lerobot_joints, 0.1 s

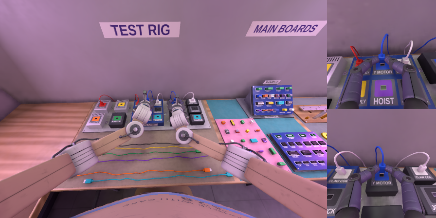R joints 37 -1 -66 66 45 -42 118, 611 -71 890, 94 0 -33, 0 -100 0, 10, tips 0 -12 145, 0 15 146. L joints 39 5 -64 74 37 -55 121, 610 103 889, 89 3 -46, 3 -100 -1, 10, tips 0 14 146, 0 -12 146. Torso joints 507. Base. Head 0 48. Camera 100 0 1374, 67 0 -75, 0 -100 0
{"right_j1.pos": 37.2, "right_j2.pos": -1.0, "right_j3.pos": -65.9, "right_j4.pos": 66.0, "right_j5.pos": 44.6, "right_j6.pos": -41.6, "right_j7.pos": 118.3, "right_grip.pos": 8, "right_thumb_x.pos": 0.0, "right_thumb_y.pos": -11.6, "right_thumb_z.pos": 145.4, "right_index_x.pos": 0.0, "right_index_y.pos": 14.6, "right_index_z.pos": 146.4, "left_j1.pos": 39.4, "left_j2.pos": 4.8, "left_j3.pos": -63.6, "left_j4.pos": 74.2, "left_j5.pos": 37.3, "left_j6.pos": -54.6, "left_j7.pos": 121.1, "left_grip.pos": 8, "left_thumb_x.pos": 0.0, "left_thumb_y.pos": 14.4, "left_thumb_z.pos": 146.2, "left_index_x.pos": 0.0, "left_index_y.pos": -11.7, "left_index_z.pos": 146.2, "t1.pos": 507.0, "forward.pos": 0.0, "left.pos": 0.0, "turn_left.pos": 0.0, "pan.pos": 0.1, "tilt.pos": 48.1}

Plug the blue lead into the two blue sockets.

{"right_j1.pos": 36.6, "right_j2.pos": -1.4, "right_j3.pos": -65.8, "right_j4.pos": 64.1, "right_j5.pos": 44.2, "right_j6.pos": -39.8, "right_j7.pos": 119.3, "right_grip.pos": 0, "right_thumb_x.pos": 0.0, "right_thumb_y.pos": 6.5, "right_thumb_z.pos": 136.7, "right_index_x.pos": 0.0, "right_index_y.pos": -16.2, "right_index_z.pos": 130.3, "left_j1.pos": 38.7, "left_j2.pos": 4.4, "left_j3.pos": -63.3, "left_j4.pos": 72.4, "left_j5.pos": 36.7, "left_j6.pos": -52.6, "left_j7.pos": 121.7, "left_grip.pos": 0, "left_thumb_x.pos": 0.0, "left_thumb_y.pos": -5.9, "left_thumb_z.pos": 137.0, "left_index_x.pos": 0.0, "left_index_y.pos": 18.2, "left_index_z.pos": 129.2, "t1.pos": 507.0, "forward.pos": 0.0, "left.pos": -0.1, "turn_left.pos": 0.0, "pan.pos": 0.1, "tilt.pos": 48.1}
